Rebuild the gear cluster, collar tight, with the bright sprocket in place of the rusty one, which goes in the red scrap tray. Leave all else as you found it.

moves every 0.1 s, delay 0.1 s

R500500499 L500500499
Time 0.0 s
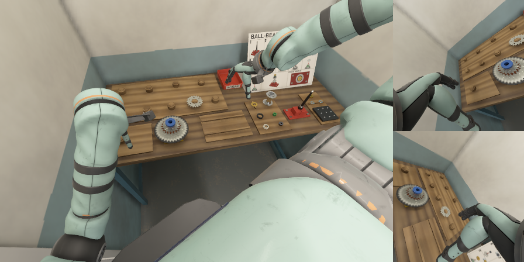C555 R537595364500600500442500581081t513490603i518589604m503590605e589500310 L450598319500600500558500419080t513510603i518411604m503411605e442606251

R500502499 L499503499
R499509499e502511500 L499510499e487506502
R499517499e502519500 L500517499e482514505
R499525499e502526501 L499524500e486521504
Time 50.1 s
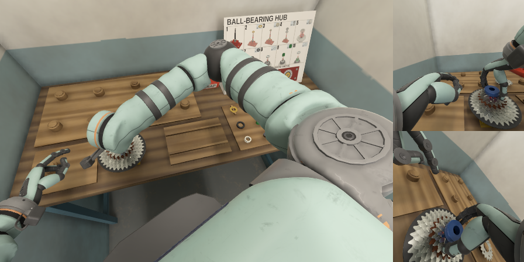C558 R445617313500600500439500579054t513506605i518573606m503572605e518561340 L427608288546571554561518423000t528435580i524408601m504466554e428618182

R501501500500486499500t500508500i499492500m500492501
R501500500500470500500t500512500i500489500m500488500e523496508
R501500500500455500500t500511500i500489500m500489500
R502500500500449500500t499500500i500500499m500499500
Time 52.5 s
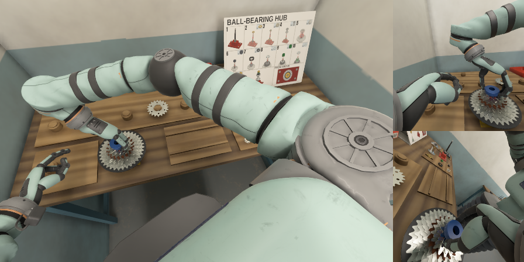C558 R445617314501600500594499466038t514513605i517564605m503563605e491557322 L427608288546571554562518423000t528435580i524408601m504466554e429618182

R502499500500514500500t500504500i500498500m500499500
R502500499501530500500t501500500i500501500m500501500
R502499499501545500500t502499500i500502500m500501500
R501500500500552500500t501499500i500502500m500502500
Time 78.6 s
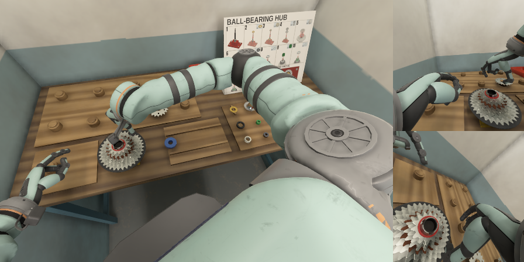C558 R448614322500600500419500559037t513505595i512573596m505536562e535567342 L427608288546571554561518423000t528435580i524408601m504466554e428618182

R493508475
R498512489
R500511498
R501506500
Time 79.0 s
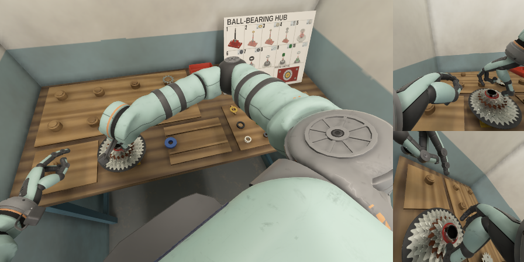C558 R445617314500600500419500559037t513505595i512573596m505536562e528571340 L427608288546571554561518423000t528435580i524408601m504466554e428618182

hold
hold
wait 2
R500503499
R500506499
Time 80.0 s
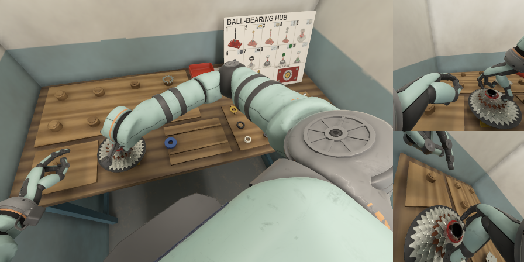C558 R445621314500600500419500559037t513505595i512573596m505536562e528574339 L427608288546571554561518423000t528435580i524408601m504466554e428618182

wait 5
R501501500i501499500
hold
hold
Rt500502500i500498500
Rt500505500i500495500m500500499
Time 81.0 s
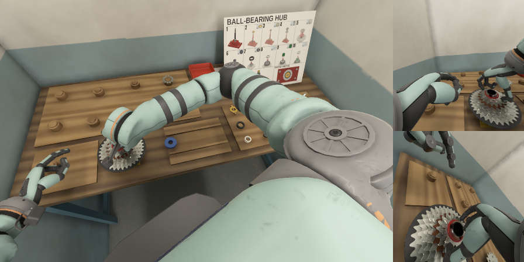C558 R445622314500600500419500559036t513506594i513573595m505536562e528574339 L427608288546571554561518423000t528435580i524408601m504466554e428618182

Rm500500497
Rt500505500
Rm500500497
Rm500500498
Ri500496499m500500498
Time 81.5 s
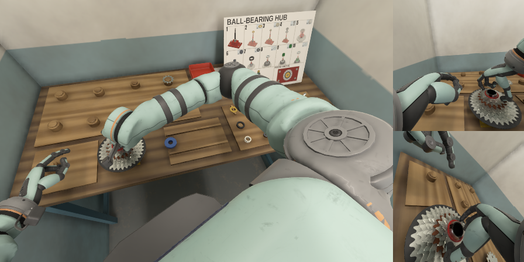C558 R445622314500600500419500559034t513507594i513572596m505536559e528574339 L427608288546571554561518423000t528435580i524408601m504466554e428618182

hold
Rt500504500i500495499m500501498
Rt500505500
Rt500506499i501494499m500500498
Rt500507499i501493499m500500498
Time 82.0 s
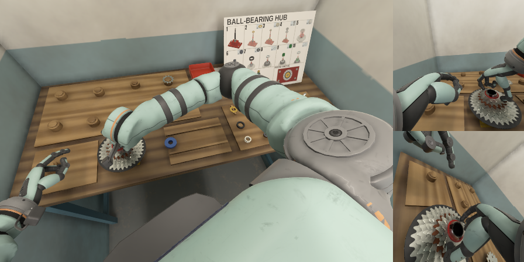C558 R445622314500600500419500559034t513507594i513571595m505537557e528574339 L427608288546571554561518423000t528435580i524408601m504466554e428618182

hold
hold
R500500499t500508500i501492499m500501498
R500499499
R501498500
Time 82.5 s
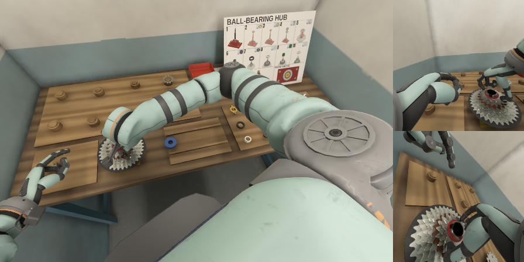C558 R445621314500600500419500559034t513508594i513571595m505537555e528574339 L427608288546571554561518423000t528435580i524408601m504466554e428618182

R501497500
R500497499
R500497499
hold
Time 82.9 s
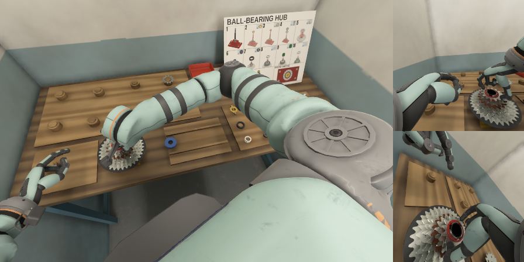C558 R445620314500600500419500559034t513508595i513571595m505538553e528574339 L427608288546571554561518423000t528435580i524408601m504466554e428618182

hold
hold
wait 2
R502490501498501501500
R505482505496502501500
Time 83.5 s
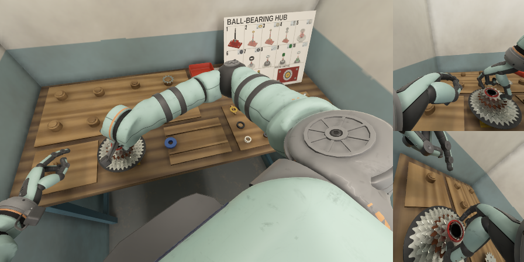C558 R445620314500600499419500559034t513508595i513571595m505538553e528573339 L427608288546571554561518423000t528435580i524408601m504466554e428618182

R515486517497501501500
R525494529
R532500536
R534503537
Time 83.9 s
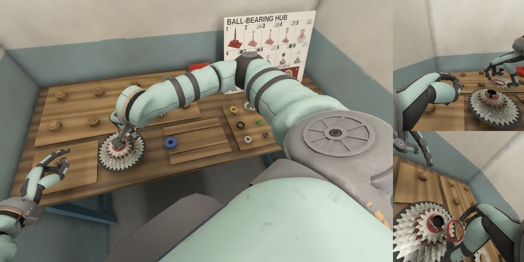C558 R453614323498600496420501560034t513508595i513571595m505538553e538569342 L427608288546571554561518423000t528435580i524408601m504466554e428618182

R535506537
R535509535e542488499
R535511534
R535512535
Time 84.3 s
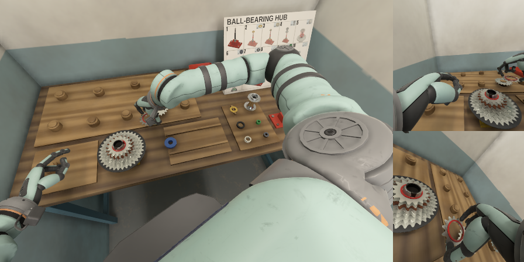C558 R468618339498600496420501560034t513508595i513571595m505538553e558565343 L427608288546571554561518423000t528435580i524408601m504466554e428618182

R535512535
R535512534
R534512532
R532511530
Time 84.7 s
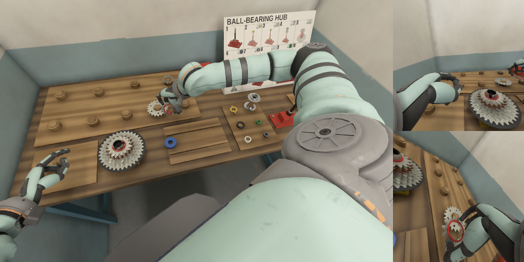C558 R483623355498600496420501560034t513508595i513571595m505538553e573560340 L427608288546571554561518423000t528435580i524408601m504466554e428618182

R527510526
R521508521
R516505515
R511503509
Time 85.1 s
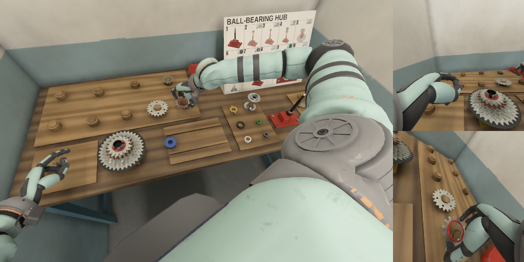C558 R494627366498600496420501560034t513508595i513571595m505538553e580557337 L427608288546571554561518423000t528435580i524408601m504466554e428618182

R505502504
R501501501
hold
hold
hold
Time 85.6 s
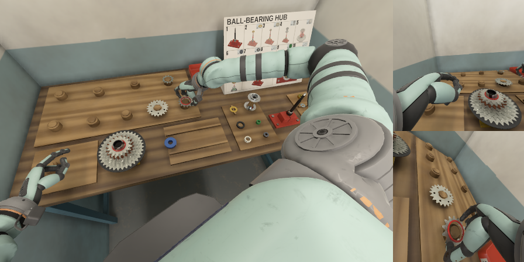C558 R496628368498600496420501560034t513508595i513571595m505538553e581556337 L427608288546571554561518423000t528435580i524408601m504466554e428618182

hold
hold
R500499498
hold
R500500499
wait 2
R498504505499500499500
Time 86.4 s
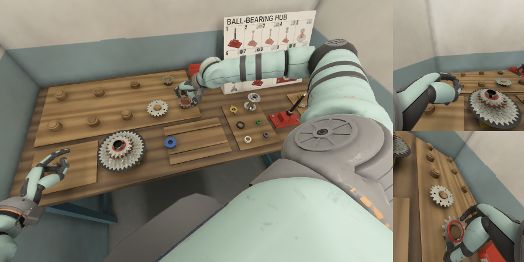C558 R496627368498600496420501560034t513508595i513571595m505538553e581556337 L427608288546571554561518423000t528435580i524408601m504466554e428618182

R497508510497500497500
R496509511497499497500
R497509510497499498500
R498507506498500498500
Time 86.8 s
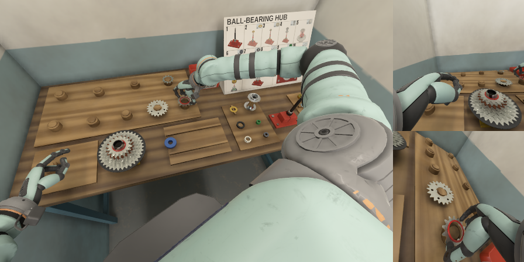C558 R495631372502600492420506559034t513508595i513571595m505538553e578558338 L427608288546571554561518423000t528435580i524408601m504466554e428618182

R500506501499500498500
R501504500
R500503499
R500502498
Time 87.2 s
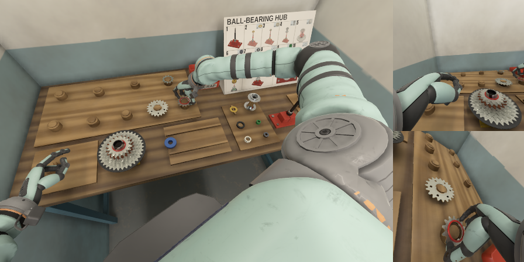C558 R495633373504599490420509559034t513508595i513571595m505538553e575559339 L427608288546571554561518423000t528435580i524408601m504466554e428618182

R501501498
R502500498
R502500498
R502500498503500503500
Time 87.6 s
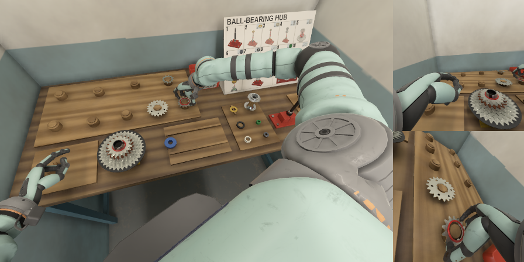C558 R495634372504599490420509559034t513508595i513571595m505538553e575559339 L427608288546571554561518423000t528435580i524408601m504466554e428618182

R501501498506500506500
R500501499505500505500
hold
R500501500
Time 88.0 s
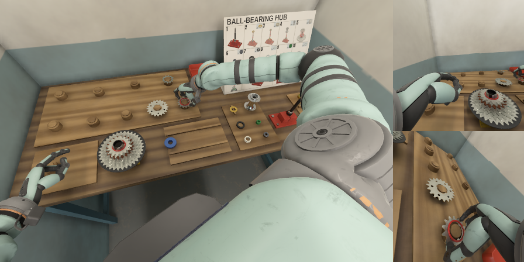C558 R495634372498600496420501559034t513508595i513571595m505538553e578561338 L427608288546571554561518423000t528435580i524408601m504466554e428618182

hold
R500501499
hold
hold
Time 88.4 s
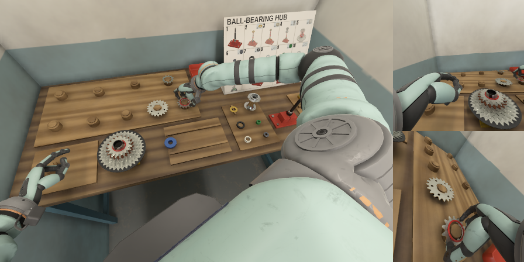C558 R495634372498600496420501560034t513508595i513571595m505538553e578561338 L427608288546571554561518423000t528435580i524408601m504466554e428618182

hold
Rt500504501i500495501m500499502
Rt500499503i500501504m500500505
Rt500496504i500505505m500498507
Rt500493504i500507504m500499507
Rt499493503i500507503
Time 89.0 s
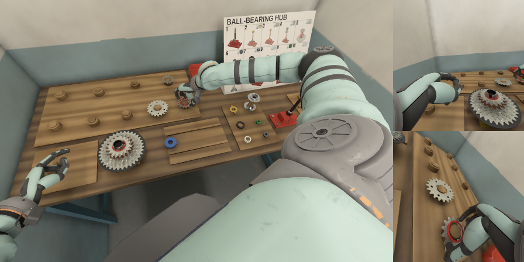C558 R495634373498600496420500560037t513506598i513574599m505537559e578561338 L427608288546571554561518423000t528435580i524408601m504466554e428618182

Rt499495502i500503501
Rt500499500i499500500
R500498499i500498499
R498489497
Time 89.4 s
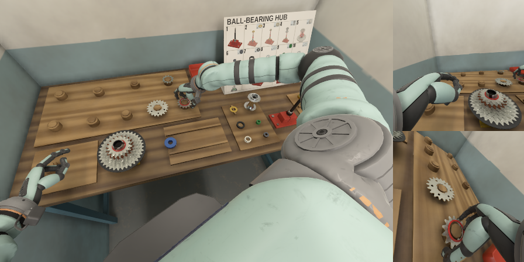C558 R495634372498600496420501560044t512501600i512578601m505536562e578561338 L427608288546571554561518423000t528435580i524408601m504466554e428618182

R494479492
R484479480501499500500e496491503
R473483468501497499500
R468485461501496499500
